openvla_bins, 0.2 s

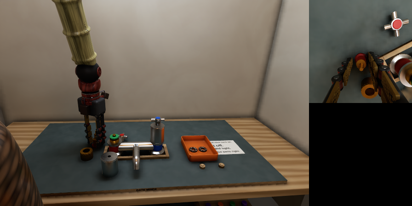R -239 148 763, -3 94 35, 93 15 -34, 39. Base. Camera 448, 3 -94 -34

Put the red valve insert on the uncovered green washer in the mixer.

128 128 128 127 128 128 0 128 128 128
